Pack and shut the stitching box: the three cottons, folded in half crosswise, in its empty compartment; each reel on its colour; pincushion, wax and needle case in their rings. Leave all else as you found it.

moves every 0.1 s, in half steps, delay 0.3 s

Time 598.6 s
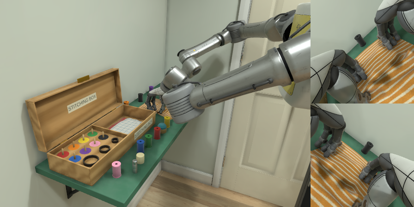C523 R519621540498600498408499539054t513516634i525586635m506586636r489586632e610530571 L503621511501600503576501435032t515472633i525426635m507421635r489429631e520566404

Rm500503501
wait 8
Rt501504500
hold
hold
Rm500503500
hold
Rt501503500
hold
R500506500502500501500
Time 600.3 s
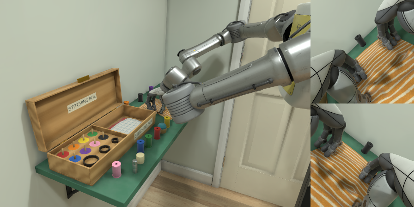C523 R519621540498600498408499539054t513516634i525586635m506586635r489586632e610529571 L503621511501600503576501435034t515474633i525425635m507421635r489430631e520566404

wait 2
Rm500502501
hold
Rt500502500
hold
Lm500503500
Lt500502500i500499500m500502500r500498500
Lt499505500i500495500m500499500r500493500
Lt499507501i500493501m500496501r500489500
Rm501503502 Lt499507501i500493501m500496501r500490500
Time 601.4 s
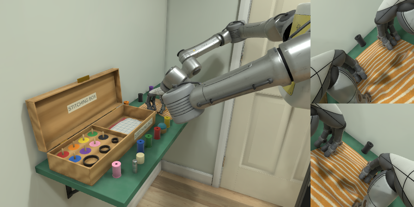C523 R519621540499600498408499539054t513516634i525586635m506586635r489586632e610530571 L503622511501600503576501435034t515474633i525425635m507421635r489429631e520566404

Lt499508501i500495500m500496501
Lt499508501i500495500m500496501
Rm500503501 Lt498509501i500495500m500495501
Lt498510501
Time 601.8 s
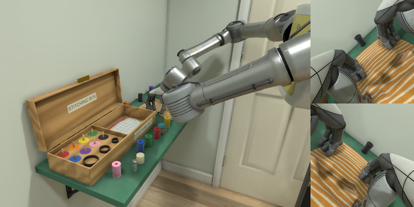C523 R519621540498600498408499539054t513516634i525586635m507586636r489586632e610530571 L503622511501600503576501435040t514476633i525420635m506420635r489417632e520566404

Lt498511501i501498500m500494501
hold
Lt498511500i501500500
Lt498512500i500502500m500495501
Rt500502500
Rm500504501 Li499501500
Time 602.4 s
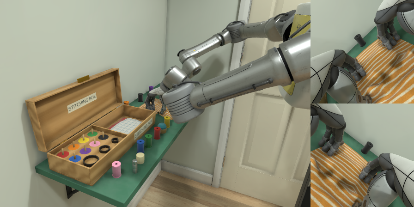C523 R519621540498600498408499539054t513516634i525586635m507586636r489586632e610530571 L503621511501600502576500435045t514478634i525415635m506418635r489417632e520566404

Lt500496500i499503500m500499501r500503500
Lt501488499i499506499m500502500r500504500
Lt501481498i499510499m500504500
Lt501482498
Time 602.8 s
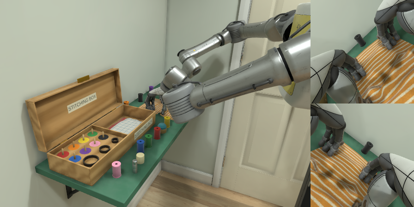C523 R519621540498600498408499539054t513516634i525586635m506586636r489586632e610530571 L503622511501600502576501435051t513484634i525415635m506418635r489418632e520566404

Lt500490499m500505500r500503500
Lt499499500m500506500r500505500
Rm500504500 Lt499503501r500505500
Lt499504501i501499501m500505501r500504500
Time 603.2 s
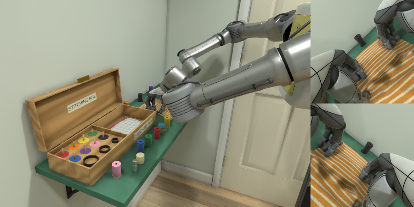C523 R519621540498600498408499539054t513515634i525586635m506586635r489586632e610530571 L503622511501600503576501435028t516467632i524425634m506419634r489422632e520566404

Lt499504501
Lt499504501
Rm500503501 Lm500505500r500501500
Lt499503500
hold
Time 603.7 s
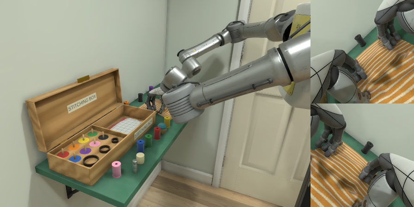C523 R519621540499600498408499539055t513516634i525586635m506587635r489586632e610530571 L503621511501600503576501435032t515470634i525424635m507419635r489428632e520566404

hold
Li500499500
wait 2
Rm500502501 Lt500502501
hold
Rt500501500
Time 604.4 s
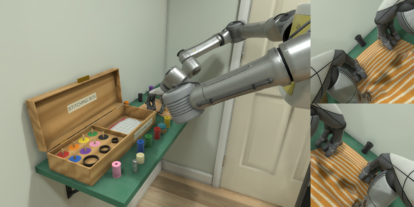C523 R519621540498600498408499539055t513515634i525586635m506587635r489586632e610530571 L503621511501600503576501435034t515472634i525423635m507419635r489428631e520566404

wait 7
Rm500502502
hold
Rt500502500
R503508500
hold
Rm501503501
hold
hold
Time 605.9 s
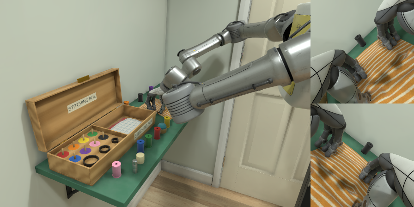C523 R519621540498600498408499539055t513515634i525586635m507586636r489586632e610530571 L503621511501600503576501435034t515472634i525423635m507419635r489428631e520566404

hold
Rm500503500
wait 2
R499506502 L500508497
R495506504 L497508500m500504500r499499500
R492506504 L497508500t499503500r499496500
R494506505t501504500 L497508500500500500500t500501500i500502500m500499500
